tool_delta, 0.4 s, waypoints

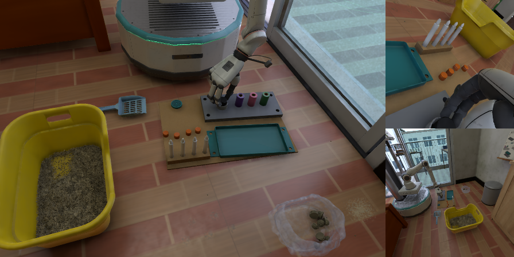R 163 824 830, -2 100 1, -80 -1 -60, 31, tips 21 40 176, 34 94 178, 9 90 176, -14 60 80, -31 59 72. Base. Camera 895, 3 78 62, 100 -4 0

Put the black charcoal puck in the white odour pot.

R499500493501500500506t500497500i500504500m500503500r500500500l501500500 B500500500
